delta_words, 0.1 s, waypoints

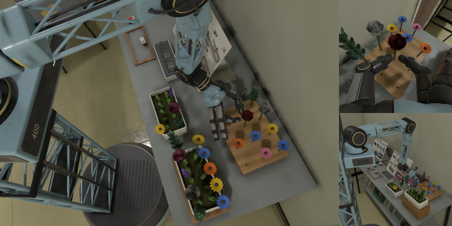R 124 970 431, 66 58 -47, -55 -4 -83, 13, tips 0 -19 175, 30 125 157, 0 17 178, -30 125 157. Camera 1094, -14 90 42, 99 16 0

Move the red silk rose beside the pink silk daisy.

R right 14 down 9 near 10 tipleft 1 close 2t500501500i500501500m500498500r500500500
